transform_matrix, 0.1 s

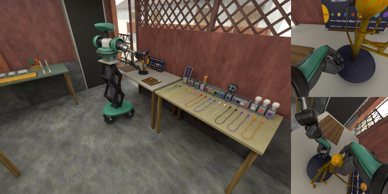R 482 -257 1013, 0 0 -100, 28 96 0, 29, tips 14 16 124, 15 77 125, 7 43 74, -10 40 65, -21 39 60. L 453 -198 841, 13 -52 -85, -97 -26 1, 6, tips 15 -36 124, 24 -57 125, 6 -57 125, -10 -41 66, -22 -39 60. Base. Camera -1255 -1616 1659, 68 51 -53, 60 -80 -1
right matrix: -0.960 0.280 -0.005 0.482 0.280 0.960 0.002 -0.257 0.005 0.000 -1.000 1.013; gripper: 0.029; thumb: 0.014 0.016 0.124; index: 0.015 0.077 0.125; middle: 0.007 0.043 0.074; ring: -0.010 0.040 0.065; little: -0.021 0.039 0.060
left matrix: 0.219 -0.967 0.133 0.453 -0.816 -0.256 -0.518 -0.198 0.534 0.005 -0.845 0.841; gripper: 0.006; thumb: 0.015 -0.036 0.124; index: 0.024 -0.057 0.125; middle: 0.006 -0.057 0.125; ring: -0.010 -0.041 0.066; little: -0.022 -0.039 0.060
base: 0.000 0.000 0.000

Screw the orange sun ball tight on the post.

right matrix: -0.809 0.587 -0.005 0.484 0.587 0.809 0.001 -0.258 0.005 -0.002 -1.000 1.012; gripper: 0.012; thumb: 0.015 0.022 0.124; index: 0.015 0.073 0.125; middle: 0.007 0.043 0.073; ring: -0.010 0.040 0.066; little: -0.021 0.039 0.059
left matrix: 0.229 -0.965 0.124 0.454 -0.819 -0.260 -0.511 -0.195 0.526 0.015 -0.851 0.828; gripper: 0.015; thumb: 0.015 -0.036 0.125; index: 0.024 -0.057 0.126; middle: 0.007 -0.075 0.132; little: -0.021 -0.039 0.060
